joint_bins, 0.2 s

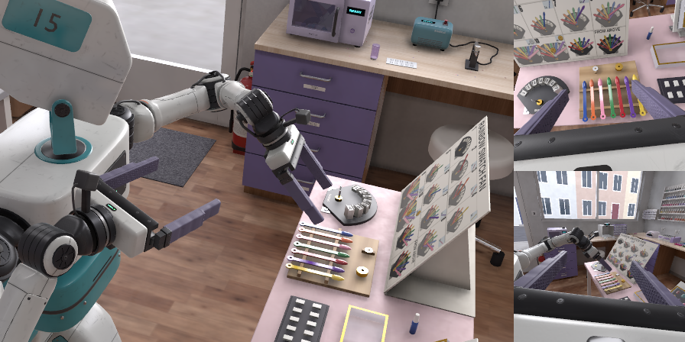R joints 49 64 0 141 -70 49 17, 326 -83 350, 39 92 -7, 91 -40 -12, 128. L joints 87 65 -65 123 -114 89 57, 522 286 136, 65 4 -76, 4 -100 -1, 128. Torso joints 202. Base. Camera 625 -940 963, -17 83 -53, 96 26 9

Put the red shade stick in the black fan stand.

128 128 128 128 128 128 128 255 122 115 123 130 115 125 137 255 128 128 128 128
